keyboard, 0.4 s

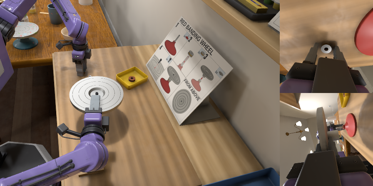R -99 564 575, -7 -1 100, -1 100 1, 16. L -216 705 925, 0 100 0, -8 0 -100, 50. Camera 1551, 6 67 74, 100 -8 0

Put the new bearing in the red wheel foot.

R> x16 L> x29
